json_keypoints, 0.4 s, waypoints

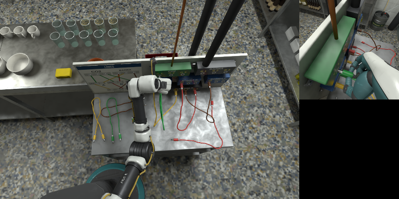R 550 -521 1124, 48 15 -86, -19 -95 -26, 2, tips 17 35 105, 18 58 108, 6 45 63, -10 43 56, -22 42 51. Base. Camera 137 -375 2003, 35 -8 -93, -23 -97 -1
{"arm": {"points": [492.4, -538.8, 1228.3, 552.1, -510.9, 1127.4, 548.0, -531.7, 1121.6], "thumb": [17.2, 34.6, 105.4], "index": [18.4, 57.9, 107.6], "middle": [6.5, 45.2, 62.8], "ring": [-9.9, 43.4, 56.1], "little": [-22.5, 42.3, 50.9]}, "base": [0.0, 0.0, 0.000]}

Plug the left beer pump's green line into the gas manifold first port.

{"arm": {"points": [497.5, -538.0, 1233.5, 557.2, -512.1, 1132.2, 553.1, -530.9, 1126.9], "thumb": [20.3, 55.0, 93.5], "index": [23.4, 36.8, 92.6], "middle": [6.5, 45.2, 62.9], "ring": [-10.0, 43.4, 56.2], "little": [-22.0, 42.3, 50.1]}, "base": [0.1, 0.0, 0.000]}
